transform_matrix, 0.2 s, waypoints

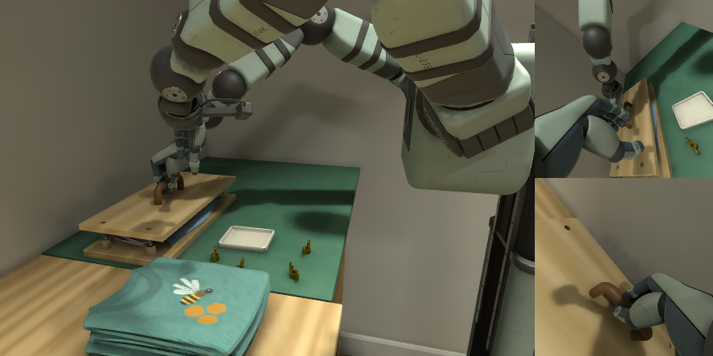R 625 7 88, 2 2 -100, 100 -3 2, 0, tips 13 36 103, 17 43 105, 3 39 102, -11 41 102. L 480 159 204, 10 -19 -98, -42 88 -22, 34, tips 12 -16 104, 17 -63 106, 3 -63 105, -11 -64 102. Base. Camera 198 735 378, 25 -92 -31, -97 -26 -1
right matrix: 0.029 0.999 0.018 0.625 0.999 -0.030 0.020 0.007 0.020 0.018 -1.000 0.088; gripper: 0.000; thumb: 0.013 0.036 0.103; index: 0.017 0.043 0.105; middle: 0.003 0.039 0.102; ring: -0.011 0.041 0.102
left matrix: -0.902 -0.421 0.102 0.480 -0.433 0.881 -0.192 0.159 -0.009 -0.217 -0.976 0.204; gripper: 0.034; thumb: 0.012 -0.016 0.104; index: 0.017 -0.063 0.106; middle: 0.003 -0.063 0.105; ring: -0.011 -0.064 0.102
base: 0.000 0.000 0.000

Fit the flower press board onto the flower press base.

right matrix: 0.029 0.999 0.019 0.625 0.999 -0.030 0.018 0.007 0.018 0.018 -1.000 0.084; thumb: 0.017 0.061 0.090; index: 0.016 0.022 0.094; middle: 0.004 0.037 0.100; ring: -0.010 0.038 0.100
left matrix: -0.901 -0.420 0.103 0.480 -0.433 0.881 -0.191 0.158 -0.010 -0.216 -0.976 0.204; gripper: 0.035; middle: 0.003 -0.064 0.105
